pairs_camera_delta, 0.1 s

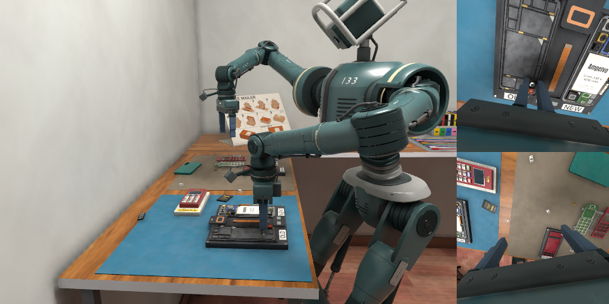R -4 -77 1302, 3 97 23, -31 -21 93, 110. L 91 186 910, 3 97 23, 12 -24 96, 16. Base. Camera 429, -4 -97 -23

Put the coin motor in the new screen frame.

L: position x=+0 y=+0 z=+0 grip=-3 | base forward=+0 left=+0 turn_left=+0.0
